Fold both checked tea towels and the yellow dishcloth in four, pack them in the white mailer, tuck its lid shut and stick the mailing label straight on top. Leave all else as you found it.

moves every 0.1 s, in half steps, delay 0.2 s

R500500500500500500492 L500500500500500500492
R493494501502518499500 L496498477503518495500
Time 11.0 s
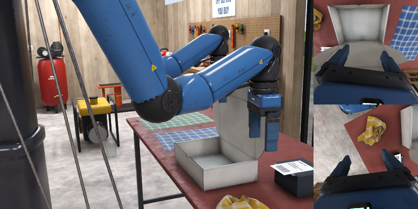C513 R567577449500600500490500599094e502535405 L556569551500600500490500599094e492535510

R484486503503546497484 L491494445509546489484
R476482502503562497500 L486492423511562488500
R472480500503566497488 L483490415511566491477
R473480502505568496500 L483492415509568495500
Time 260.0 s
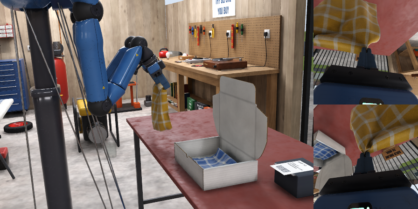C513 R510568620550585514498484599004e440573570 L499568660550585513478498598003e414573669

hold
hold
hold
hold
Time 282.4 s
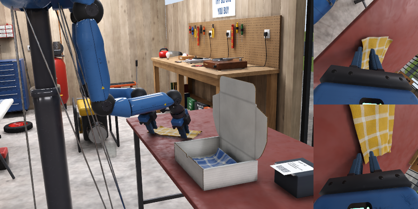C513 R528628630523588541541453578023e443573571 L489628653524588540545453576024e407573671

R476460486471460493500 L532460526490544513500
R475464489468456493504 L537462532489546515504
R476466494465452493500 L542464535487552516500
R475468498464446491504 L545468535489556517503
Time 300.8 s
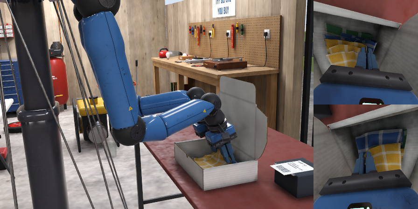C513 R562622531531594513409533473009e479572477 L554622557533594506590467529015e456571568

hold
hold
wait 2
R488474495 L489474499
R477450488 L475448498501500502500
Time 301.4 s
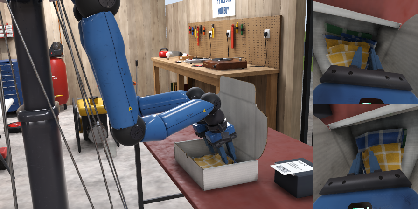C513 R562622531531594513410533473024e479572477 L554622557533594506590466529024e456571568

R468438480498500501500 L461438496501500504500
R460436474495500504505 L449438498501500504505
R450436469494500502500 L440436500502500506500
R445436462494500502523 L433436504502500506523
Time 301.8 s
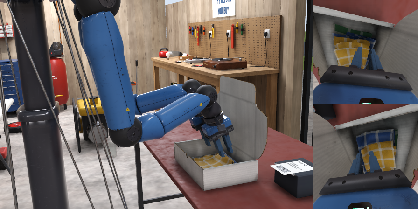C513 R557611527530594512409533473024e475573474 L548611557532595507590468528024e452572569

R443434457495500504500 L429434505503500503500
R444436458 L430438504503500503500
R465462474 L457462502
R488488492 L486488502
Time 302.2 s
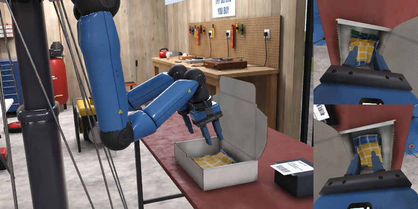C513 R545596519529595509409530472046e468573470 L533596557530595508591469528047e444573570

hold
hold
hold
L499498498
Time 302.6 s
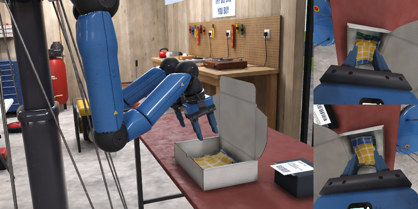C513 R542593517528595509409530472047e468573469 L529593557529595508591470527047e443573570

hold
hold
hold
hold
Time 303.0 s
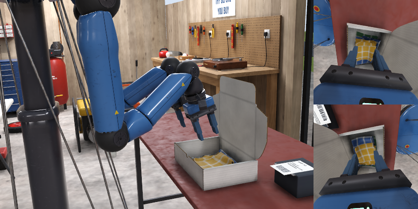C513 R542593517528595509409530472047e468573469 L529593557529595508591470528047e444573570

hold
hold
R500500500
hold
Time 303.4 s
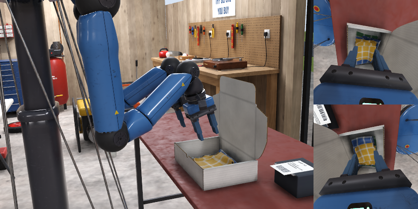C513 R542593517528595509409530472047e468573469 L529593557528595508591470528047e444573570

hold
R525486474509498511497 L507488536485502504497
R550474448521498522495 L512474571470504507495
R561468439527498517500 L515468584466502503500
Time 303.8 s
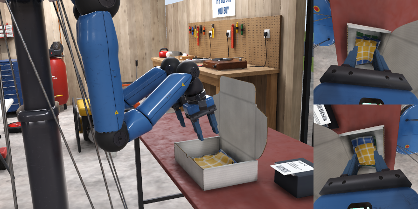C513 R544592515525596512408527472047e470573470 L530592560527596504592473528047e444573571

R564468439529498507500 L518470584468502496500
R565468443528502503497 L521470581471500490497
R564468449526504499494 L524468579474498488494
R566472458523504499500 L532472572478498490500
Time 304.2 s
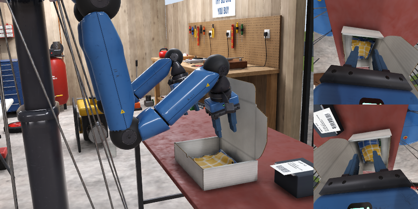C513 R558585501517593533406525477039e481572471 L534585579529593479592478533039e450572575

R571478467518504503500 L542478566482498491500
R577482477514502504500 L550482560485498494500
R579486486511500507500 L556484555487498500500
R582492502505498512500 L571490545492500506500
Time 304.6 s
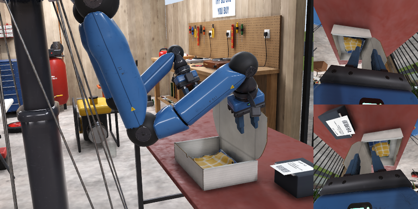C513 R574580494516587546405526483036e495568468 L542580594536587465590478537036e460570583

R579496517497494513500 L578498531498504510500
R550498516496496508500 L550500516501504507500
hold
hold
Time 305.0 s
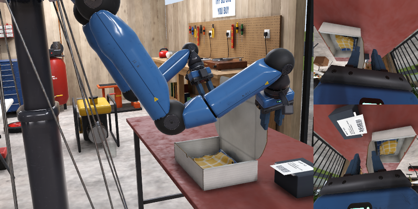C513 R589579495508587548404519480036e510562467 L556579601531587461592484536036e473564590

R493496498499500498500 L495496497
R496498501 L499498496500500500500
R499506511500498503500 L505506488498500504500
R498512523499498506500 L509512477497502505500
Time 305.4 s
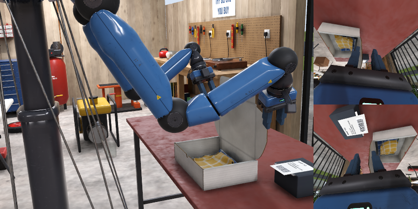C513 R589578495507588547404519480036e512561468 L556579601530587462592484536036e475563591

R495514528499496506500 L511514470498504507500
R492512530499496506500 L509512467498504507500
R489510533498496507500 L506510464498504507500
R484510537499496508500 L508510462498504507500
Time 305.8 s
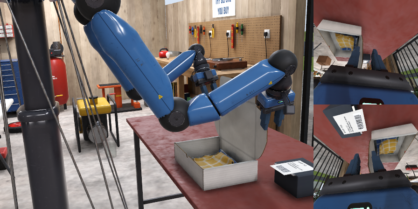C513 R588581500503588547404515478036e513560470 L559581596525588460593489535036e476562590

R485512538499496508500 L509512461499504508500
R487514537498496507500 L509512464499504508500
R492508522 L505508478
L501502492498500501500
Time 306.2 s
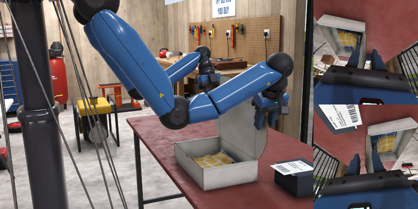C513 R585584509496589546404509475036e513560473 L560584587519589458595495532036e479562587

hold
R499498498500500500464 L498498501500500500464
hold
L500500500
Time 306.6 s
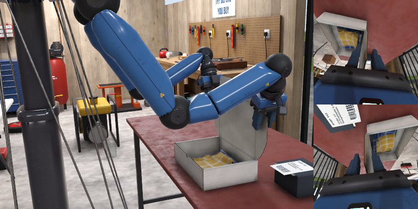C513 R584584510495589545404508474036e513560474 L561584585517589457595497531036e480561586

R500500500
hold
hold
hold
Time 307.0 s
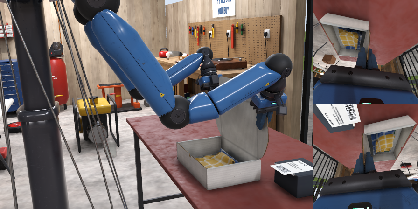C513 R584585510494589545404507474007e513560474 L561585585518589457595496531007e480561586

hold
hold
R494498499501520502500 L495498497498478504500
R486498499501540507500 L488498495498458504500
R480498498501548507500 L484500493498452504500
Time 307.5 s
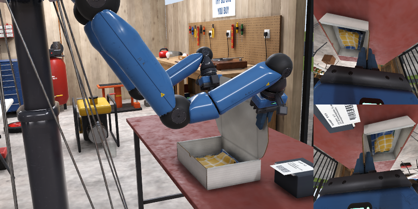C513 R584585510496589545402506480007e512560474 L561585585520589458593497538007e478562586

R480500498501548504500 L484500490500450503500
R483500501501550502500 L487500490500448500500
R484500503502550499500 L488500489500448497500
R484500503503550497500 L488500489500450497500
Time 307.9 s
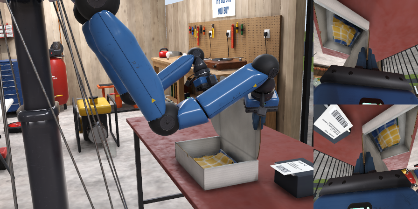C513 R580584510510589545401502517007e503565473 L557585583533588467572498569007e469567581

R484502503505550496500 L490502488501450494500
R483502504505550493500 L490502488499450493500
R483502504505550493500 L488502486499452493500
R484502506508548494500 L488502486499452493500
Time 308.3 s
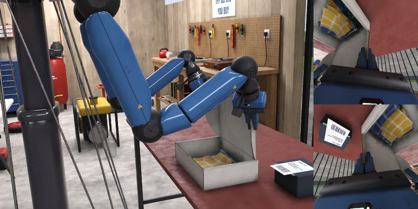C513 R577585510529587540415504553007e490570473 L555585581547587483540496591007e458571576

R484502506508548494500 L488502486498450491500
R482504507509548492500 L491502486497450490500
R482504507509548492500 L491502486497452490500
R482506507511546491500 L488504486497454487500
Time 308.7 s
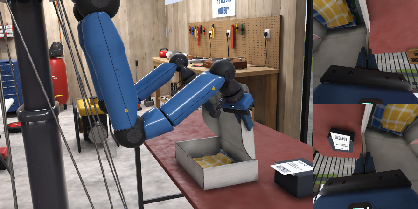C513 R574585511544584531437504578007e481572472 L553585579555584499508496600007e450572573

R481508505513544487500 L487506485497458484500
R476512502515534480500 L480510485499466477500
R469518497514524473500 L472516485501476470500
R463526490515512464500 L464524485508488462500
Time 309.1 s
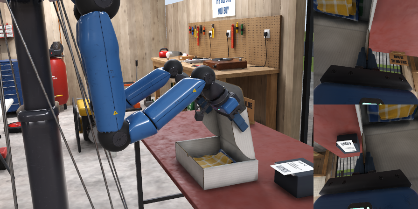C513 R569587512563575520470500595007e466573468 L549587575563575519471500596007e438573572

R458534488515504456500 L460530486512496456500
R460538486514502454500 L460532489515498456500
R464538485512502458500 L465534490514500457500
R474534488509500467500 L475530492509500467500
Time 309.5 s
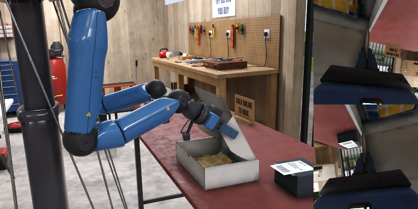C513 R561593510584549523475497597007e444570454 L541593572582549529466503594007e416571578

R485526494506498476500 L485522494506500476500
R491522495506500482500 L490518498506500482500
R489520496504502483500 L490516498504500483500
R488520495504502483500 L489516496504500483500
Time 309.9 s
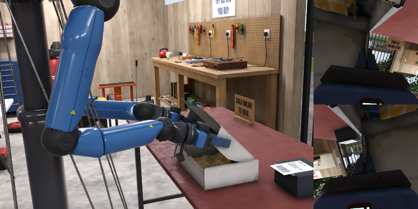C513 R557598509592529526474496596007e438567448 L537599571591529530467504594007e410569583

R487518497504500486500 L489512496504500486500
L495506497502500493500
L499500498500500497500
R500504500500500500500 L502498499
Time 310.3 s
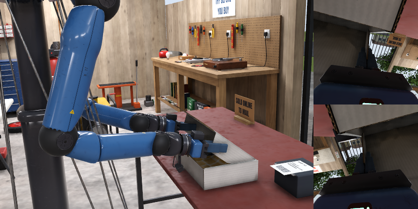C513 R554601508595519527474496596007e438566447 L535602571593520531468504595007e410568584

hold
hold
hold
L502498499500500500516
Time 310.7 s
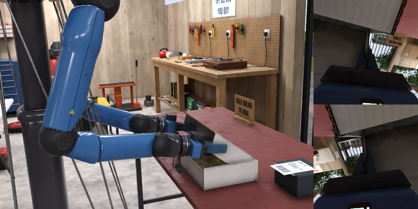C513 R554601508595518527473496596007e437566447 L535602570593519531468504595007e410568584

hold
hold
hold
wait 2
L489498499501502507500
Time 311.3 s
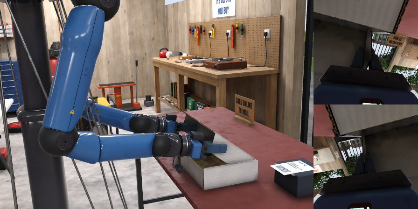C513 R554601508595518527473496596007e438566447 L535601570593519531468504595023e410568584

L462494492499508524500
L440490488497516537500
L434486487495524541500
L436484499494524539503
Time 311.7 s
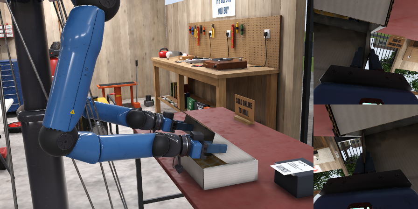C513 R554601508595518527473496596007e438566447 L527600569591534525473501596023e403565588

L440482524492512540500
L452480545492504540511
L475480552497506537500
L498482554501510533522
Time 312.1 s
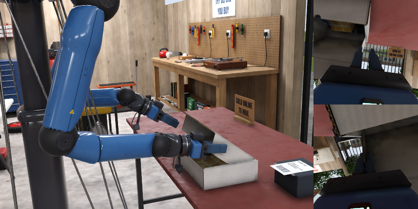C513 R554601508595518527473496596007e438566447 L514596573578561513484500599023e390560581

L522484545505524527500
L541484533506542523500
L553482529506552523512
L561480530506560523500
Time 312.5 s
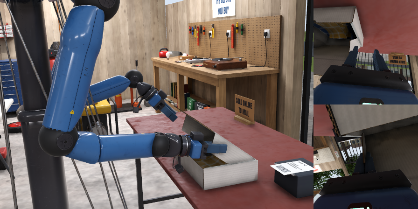C513 R554601508595518527473496596007e438566447 L518592583565576501504496600045e404567564

L566482526505566525511
L567492512499564524500
L570502491492556525506
L574514464482548525500
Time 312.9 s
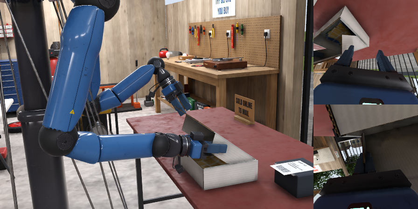C513 R554601508595518527473496596007e438566447 L530589587549585479544496589068e431573569

L576522444474544525507
L575526440471540524500
L569526442470536523506
L561524449473530520500
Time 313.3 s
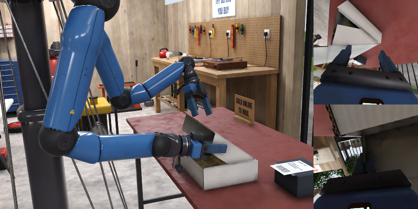C513 R554601508595518527473496596007e438566447 L547592579520586453573519566081e461570581

L555522454479526518500
L549520459482524515505
L541520458483520514500
L535520461486516512500
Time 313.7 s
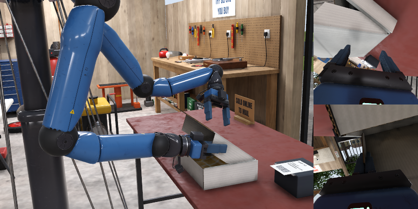C513 R554601508595518527473496596007e438566447 L561598567491574434581544538092e489556585

L526520460489512509500
L512522458494508505500
L501526455497504503500
L497528453
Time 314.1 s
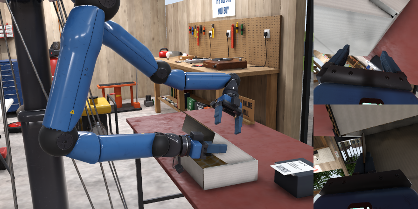C513 R554601508595518527473496596007e438566447 L567601559479567429581553526092e501545585

R502502499500500503516 L497522459
L496512477
hold
hold
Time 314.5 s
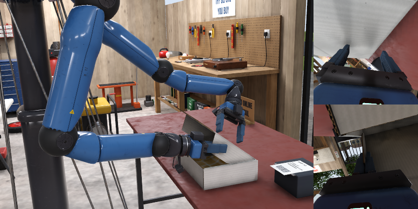C513 R554601508594519527473496596007e437566447 L566607550478567429581553525092e503544581

R501500502
hold
R496498498498500501500 L500500500
R481496493495496509500
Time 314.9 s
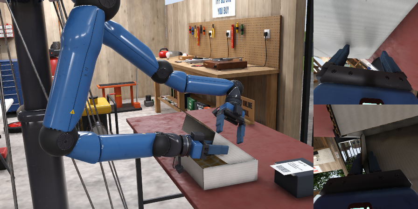C513 R555601508594519527473496596023e438566447 L566607550478566429581553525092e503544581

R468494487490492516500
R463492487489492517500
R467494489490490519500
R471494490491488518500
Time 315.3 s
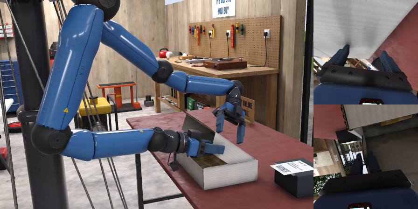C513 R549600506591530529470499595023e432563444 L566607550478566429581553525092e503544581

R474494491493488514500
R475496489493488514500
R475492482491488518503
R475486464489492527500
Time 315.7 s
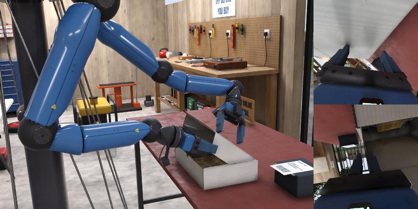C513 R543599504584541534463500593023e426561445 L566607550478566429581553525092e503544581

R476484447487496534509 L500502500
R480486436484506540500 L496506498500500497500
R481494430482514547532 L493512498502500493500
R471504438480518554500 L486524496504500489500
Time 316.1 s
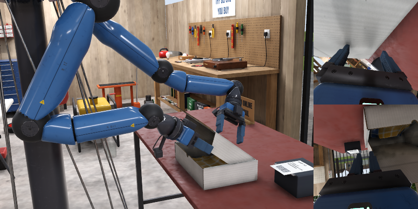C513 R537596493570565531460500592032e418559458 L566607550478567429581553525093e503545581

R460514455478516558511 L485530494507500481500
R454522476478510560500 L482530494510500468500
R452522496481506558500 L485526494512500461500
R455518524483504548500 L488522495510500465500
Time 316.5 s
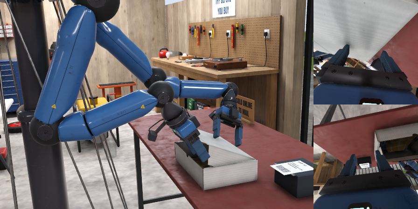C513 R529598483538591513469499595056e431566462 L563611549489572432588539527092e492555579

R460514552487502534500 L491514495508500472500
R466510575492500522500 L493508498506500482500
R471508590496500514500 L496506498504502492500
R474508597496502508500 L499506498502502496500
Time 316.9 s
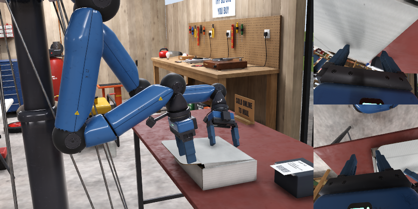C513 R521601491514599505470500595056e442570459 L561614548503577436594520529092e481562577

R474508600498502507500 L499506498502500496500
R473512598499500508500
R473518596501500507500 L497504500500500497500
R475530591498502510500 L497504500500500497500
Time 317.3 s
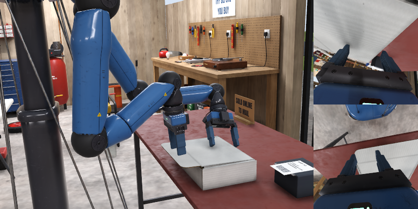C513 R514603514507600502470500595056e458572459 L561614548505578437594517529092e479563576

R479536578496502511500
R489522543498500507500 L497504500502500499500
R496506514
L499504498
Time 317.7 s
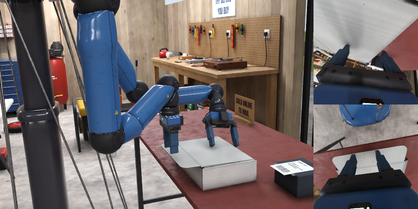C513 R509609529501600500470501595056e464573466 L561614548506577437594516529092e478563576

hold
R500508500 L497504500
R496532501 L492504499
R493552501 L486504499
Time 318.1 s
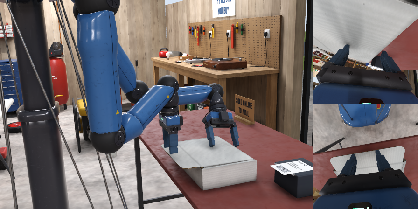C513 R509610530500600500470500595056e465573467 L561614548507578437594515529092e478563576

R496560501
R498560501 L494502499
R499560498
R500548497 L498504501500500503500
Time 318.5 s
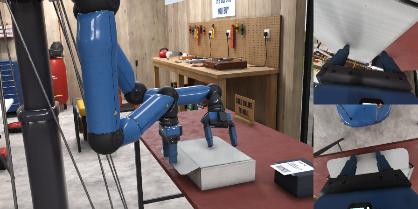C513 R508621530501600500470500595057e464573464 L559614548507578437594515529092e476564576

R504512499 L501498502496500514500
R510480502 L503494500494500524500
R518460506 L503490500492500528500
R523456509 L500490500492502528500
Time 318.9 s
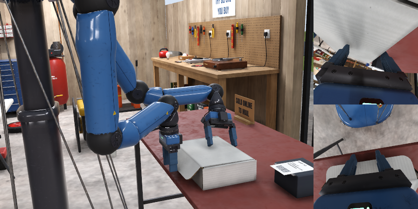C513 R509625530500600499470500595057e463573464 L560614548500576435592525529094e481562577

R526458509 L499492498492502528500
R530464511 L499492498492500528500
R537472513 L497492500492500525500
R540480514 L497492500494502521500
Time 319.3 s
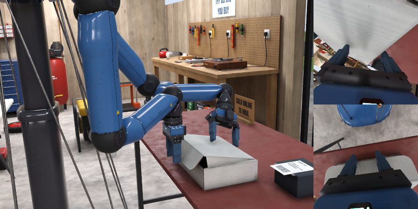C513 R512618531499600499470500595056e465573467 L561612549487572431587541527094e489557578

R543486514 L499494498496502514500
R540492514 L499494498498500507500
R523494509
hold
